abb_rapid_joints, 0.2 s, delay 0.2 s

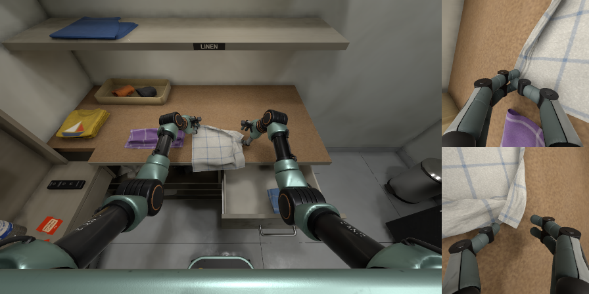R joints 35 -4 64 18 -72 5, 697 -118 832, 43 36 -83, 90 -17 39, 51, tips 0 -35 145, 12 33 147, -12 33 147. L joints 39 -4 52 16 -51 4, 763 129 831, 63 -29 -72, -77 -23 -59, 0, tips 0 0 142, 12 -1 145, -12 -2 144. Torso joints 705. Base. Head 0 52. Camera 130 0 1460, 61 0 -79, 0 -100 0
T_ROB_R: MoveAbsJ [34.9,-4.0,63.9,18.3,-72.1,5.2], vmax, fine, tool0;
T_ROB_R: g_MoveTo 51.1;
T_ROB_R: Set_thumb [0.0,-35.1,145.4];
T_ROB_R: Set_index [11.5,32.9,146.9];
T_ROB_R: Set_middle [-11.5,33.2,146.7];
T_ROB_L: MoveAbsJ [39.3,-4.4,51.6,15.9,-50.6,3.7], vmax, fine, tool0;
T_ROB_L: g_MoveTo 0.0;
T_ROB_L: Set_thumb [0.0,0.2,142.4];
T_ROB_L: Set_index [11.5,-0.7,145.1];
T_ROB_L: Set_middle [-11.5,-2.1,143.9];
Set_torso [705.4];
Set_base [0.0,0.0,0.0];
Set_head [0.0,51.9];

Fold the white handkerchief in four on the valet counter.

T_ROB_R: MoveAbsJ [35.1,-3.3,66.4,18.8,-74.6,5.8], vmax, fine, tool0;
T_ROB_R: g_MoveTo 50.3;
T_ROB_R: Set_thumb [0.0,-34.8,145.4];
T_ROB_R: Set_index [11.5,32.9,147.1];
T_ROB_R: Set_middle [-11.5,33.3,146.6];
T_ROB_L: Set_thumb [0.0,-17.1,131.4];
T_ROB_L: Set_index [11.5,15.9,135.9];
T_ROB_L: Set_middle [-11.5,11.3,136.1];
Set_base [0.0,-0.1,0.0];
Set_head [0.0,51.8];
